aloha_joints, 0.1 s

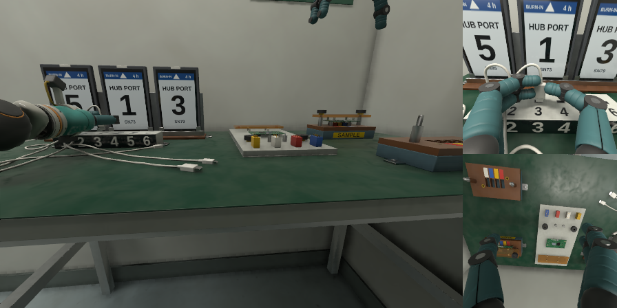R joints 159 85 -103 85 -63 108 122, 505 -338 272, 0 0 -100, 0 100 0, 126, tips 0 -75 146, 12 74 147, -12 74 147. L joints 124 66 -124 108 -24 -65 -132, 713 201 74, 99 -15 -2, -15 -99 -2, 7, tips 0 15 129, 12 -7 130, -12 -13 131. Torso joints 333. Base. Camera 180 -22 103, 94 -23 -26, -24 -97 0
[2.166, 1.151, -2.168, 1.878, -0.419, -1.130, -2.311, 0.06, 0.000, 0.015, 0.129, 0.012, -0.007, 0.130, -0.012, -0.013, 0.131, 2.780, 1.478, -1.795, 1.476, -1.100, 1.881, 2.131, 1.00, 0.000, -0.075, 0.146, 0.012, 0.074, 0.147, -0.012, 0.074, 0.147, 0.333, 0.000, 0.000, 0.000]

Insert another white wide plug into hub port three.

[2.157, 1.146, -2.166, 1.860, -0.425, -1.121, -2.302, 0.00, 0.000, -0.008, 0.112, 0.012, 0.012, 0.117, -0.012, 0.008, 0.118, 2.780, 1.478, -1.795, 1.476, -1.100, 1.882, 2.131, 1.00, 0.000, -0.075, 0.146, 0.012, 0.074, 0.147, -0.012, 0.074, 0.147, 0.333, 0.000, 0.000, 0.000]
